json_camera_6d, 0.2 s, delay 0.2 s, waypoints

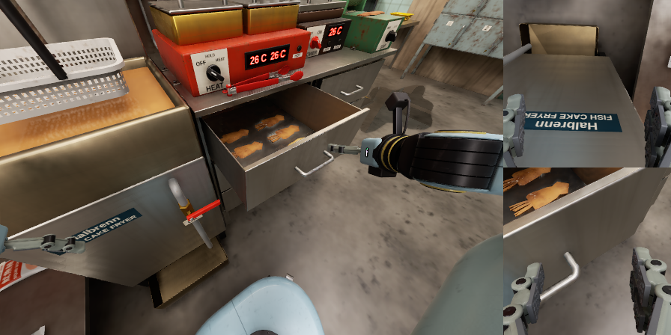R 257 -54 443, -1 -20 98, 100 -3 0, 80. L -382 185 304, 0 66 75, -84 41 -37, 104. Camera 445, 0 -66 -75
{"right": {"position": [0.257, -0.054, 0.443], "rotation": [-0.027, -0.980, -0.195, 1.000, -0.028, 0.001], "gripper": 0.080}, "left": {"position": [-0.382, 0.185, 0.304], "rotation": [0.550, 0.626, -0.553, -0.835, 0.412, -0.365], "gripper": 0.104}}

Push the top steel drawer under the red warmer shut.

{"right": {"position": [0.232, -0.070, 0.477], "rotation": [-0.036, -0.984, -0.175, 0.999, -0.040, 0.021], "gripper": 0.080}, "left": {"position": [-0.383, 0.185, 0.305], "rotation": [0.550, 0.630, -0.548, -0.835, 0.415, -0.361], "gripper": 0.104}}
